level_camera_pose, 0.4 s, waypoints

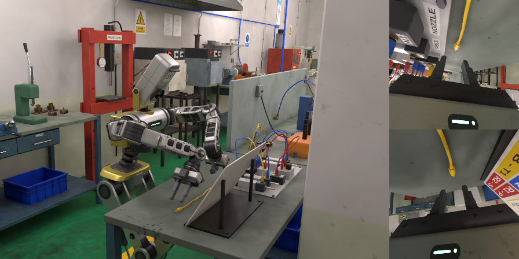R -47 613 1441, -37 71 -61, 86 1 -51, 38. L 157 615 1830, 32 71 63, -89 0 45, 38. Base. Camera 672, 1 22 98, 100 -4 0
R488653610463571439586501449038 L539654708532571563411500545038 B500500500

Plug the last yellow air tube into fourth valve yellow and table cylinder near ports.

R491664612459571443581500442020 L539664708532571563411500545020
